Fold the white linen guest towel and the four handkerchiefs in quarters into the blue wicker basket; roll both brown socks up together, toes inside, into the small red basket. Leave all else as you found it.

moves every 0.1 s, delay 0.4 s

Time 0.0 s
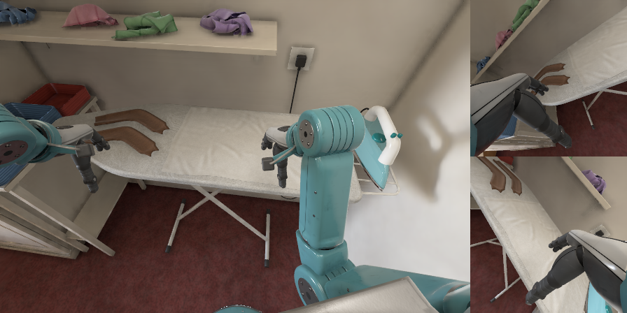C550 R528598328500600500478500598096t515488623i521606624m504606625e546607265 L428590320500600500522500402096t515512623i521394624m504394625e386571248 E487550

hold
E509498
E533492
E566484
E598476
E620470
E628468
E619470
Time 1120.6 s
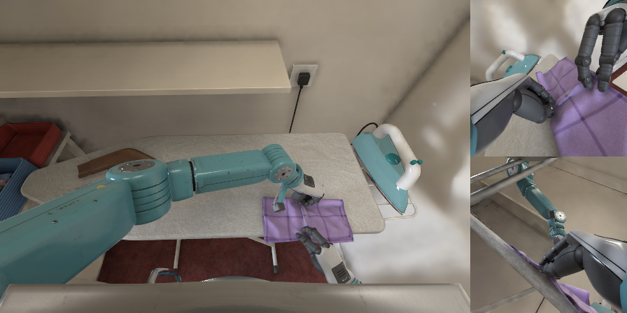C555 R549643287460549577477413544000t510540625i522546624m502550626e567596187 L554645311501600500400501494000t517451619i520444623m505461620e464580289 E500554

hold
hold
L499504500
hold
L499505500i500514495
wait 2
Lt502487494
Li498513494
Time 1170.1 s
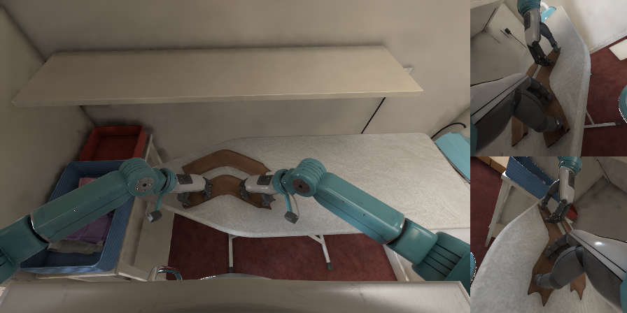C555 R520650316500600500411500545044t515517624i521576625m504576625e597597261 L474650317500600500411500454043t515482624i521424626m504424625e400590260 E500554

Rm500501501 Li500499500
hold
Rt501502501i500502501
Li500498500
Rt500505500i500497500m500496500 Lt500495500i500504500m500504500
Rt500506500i500494500m500495500 Lm500505500
R501504499
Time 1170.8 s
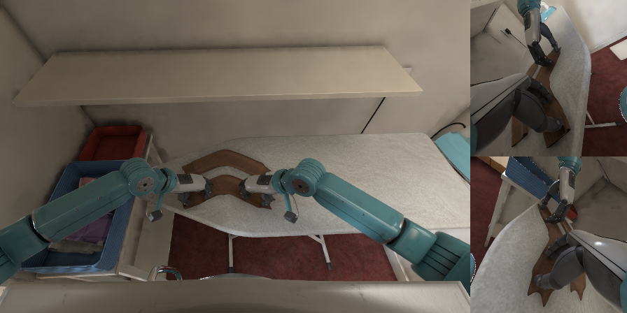C555 R520650316500600500411500545044t515517625i521576625m504576625e596597261 L474650317500600500411500454044t515483624i521425625m504425625e400590260 E500554

Rt500502500i500494500m500495500 Lt500499500i500505500m500505500
R500503500500500500500i500494500m500495500 L499504499i500505500m500505500
R500504500i500493499m500495500 Li500505500m500505500
Ri500493500m500495500 Li500506500m500505500
Ri500494500m500495500 Li500506500m500505500
Ri500495500m500495500 Li500506500m500505500
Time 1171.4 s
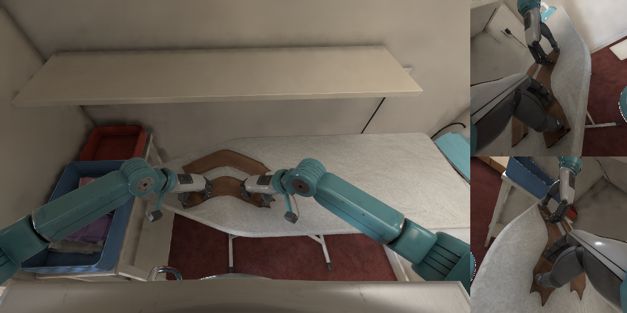C555 R520650316500600500411500545038t514518625i521571626m504571625e597597261 L474650317500600500411500454040t515483625i521427625m504429625e400590260 E500554

Ri500493500m500495500 L499505499i500507500m500505500
Ri500492499m500495500 Li500502499m500506500
Ri500497499m500495500 L498505499m500506500
Rm500494500 Li500501499m500506500
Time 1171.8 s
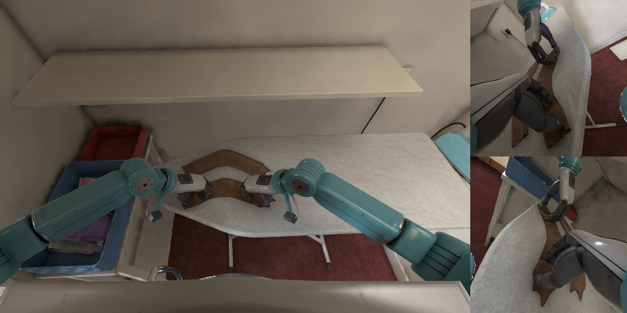C555 R520650316500600500411500545033t514517625i521565626m504566625e596597261 L475650317501600500411501454036t515484625i521431626m504434625e400590260 E500554

Rm500494499 Lm500506500
Rm500494500 L498505499t500497500m500501500
Rm500494500 Lt501487498i500507498m500504498
Rm500494500 Lt502475495i499515496m500507496
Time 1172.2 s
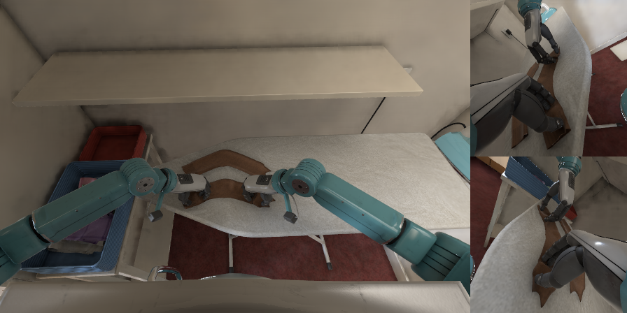C555 R519650316499600501411499545028t514517625i521561626m504560626e596597261 L475650317501600501411501454032t515483625i521433626m504440626e400590260 E500554

Rt501514498i500494498m500496498 Lt503465490i499521493m500511495
Rt502526494i499487496m500493496 Lm500510496
R503505499t504535489i499480492m501490494 L500503500t501482493i500511496m500510497
Rt503529489i499484493m501490495 L499503500i500512495
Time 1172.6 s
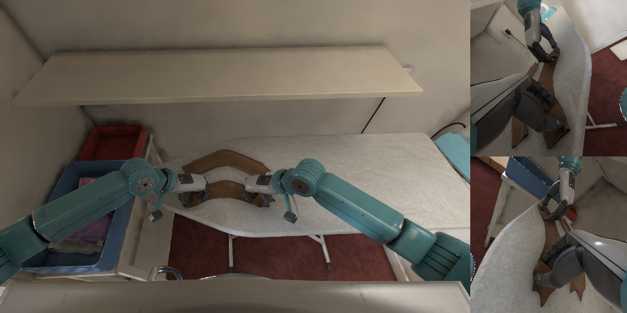C555 R519650316500600501411499545026t514518625i521561625m504556626e596597261 L475650317501600501411501454030t515483625i521434626m504442626e400590260 E500554

R501503500t503520492i499487494m501491496 L498504500t501483493i499513495m501509497
R501504500i499486494m500491496 Lt501481492i499514495m501510497
Rt503520492 L498505499i498515494
Rt503521491i501484493m500490496 Lt501479491i499516493m502510496
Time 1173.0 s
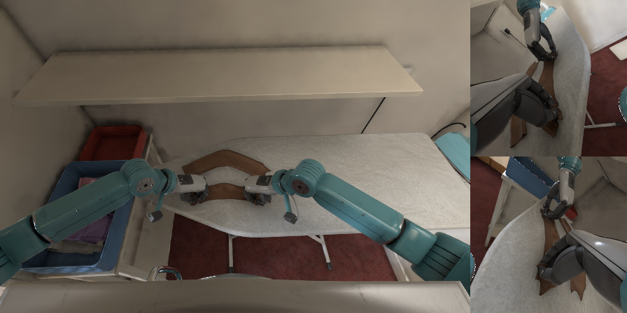C555 R520651316500600500411500545000t516537621i520551623m504551624e596597261 L475651317500600500411500454000t517461621i521446622m504450623e400590260 E500554

R502505500t503523490i499484493m502490496 Lt502477490i499517493m503510496
Ri499483493
Rt504524490m503490496
Rt503525490i499482492 Lt502476490i502518492
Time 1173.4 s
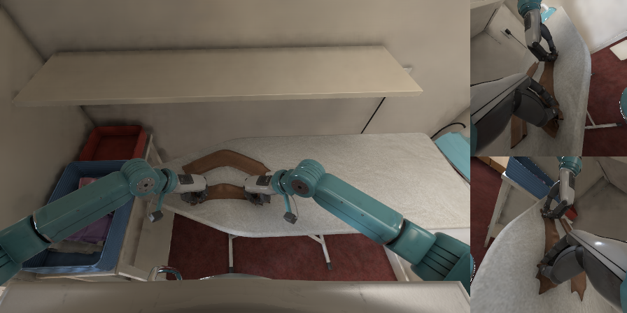C555 R519651316499600501411499545000t515537622i520551623m504549623e596597261 L475651317501600501411501454000t517461621i522448623m503453623e401590260 E500554

R503505499t503526489
Rt503527489i498482492 L497505499i501519491
R503505499 Lt501475489
Rt503528488i497482491 Li499520491
